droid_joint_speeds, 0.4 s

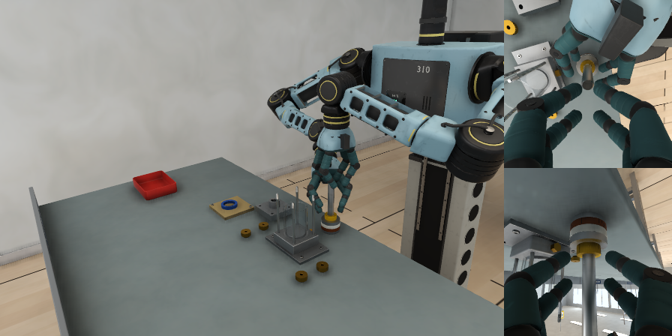R joints 48 51 -81 131 -153 45 128, 405 -6 71, 46 61 -64, -79 61 0, 38, tips 18 -27 131, 19 27 131, -19 28 131, -19 -27 131. L joints 69 17 -66 103 -107 111 -117, 411 16 153, 0 0 -100, -96 27 0, 12, tips 19 14 131, 19 -14 131, -19 -15 131, -19 14 131. Torso joints 715. Base. Camera 1025 622 530, -49 -79 -37, -83 55 -6

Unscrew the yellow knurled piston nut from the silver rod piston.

[-0.01, -0.05, 0.00, -0.04, -0.01, 0.01, 0.00, 0.66, 0.000, 0.000, 0.000, 0.000, 0.000, 0.000, 0.000, 0.000, 0.000, 0.000, 0.000, 0.000, 0.01, 0.00, -0.01, 0.00, 0.01, -0.01, 0.01, 1.00, 0.000, -0.016, 0.000, 0.000, 0.014, 0.000, 0.000, 0.014, 0.000, 0.000, -0.014, 0.000, 0.000, 0.000, 0.000, 0.000]
